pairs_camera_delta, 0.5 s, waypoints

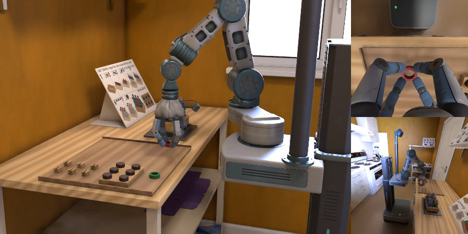R -23 88 1541, -2 97 24, -88 10 -47, 30, tips 0 -25 157, 25 0 157, 0 24 157, -25 0 157. Base. Camera 1331, 1 -97 -25

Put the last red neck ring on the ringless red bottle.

position x=+15 y=-133 z=+131 rotation rx=+0.0 ry=+0.1 rz=-0.1 grip=-15 thumb thumb_x=+0 thumb_y=+4 thumb_z=-1 index index_x=-7 index_y=+0 index_z=-2 middle middle_x=+0 middle_y=-7 middle_z=-3 ring ring_x=+6 ring_y=+0 ring_z=-2 | base forward=+0 left=+0 turn_left=+0.0
